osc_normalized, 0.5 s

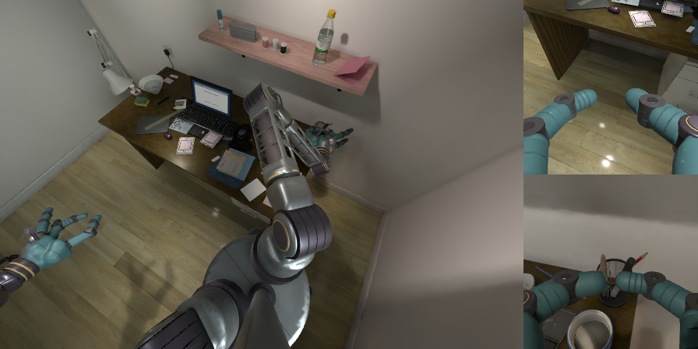R 377 -855 182, 55 -79 -26, -82 -57 0, 11, tips 0 -21 208, 37 164 207, 0 18 211, -37 164 207. L 724 401 231, 53 -68 -51, -77 -64 5, 40, tips 0 35 232, 37 -164 207, 0 -32 234, -37 -164 207. Camera 23 -41 1118, 34 -31 -89, -66 -75 0

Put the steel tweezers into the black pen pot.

[-0.082, 0.121, 0.048, 0.000, 0.000, 0.000, 0.89, 0.000, 0.000, 0.000, 0.000, 0.000, 0.000, 0.000, 0.000, 0.000, 0.000, 0.000, 0.000, -0.001, 0.002, 0.000, 0.000, 0.000, 0.000, 0.60, 0.000, 0.000, 0.000, 0.000, 0.000, 0.000, 0.000, 0.000, 0.000, 0.000, 0.000, 0.000]
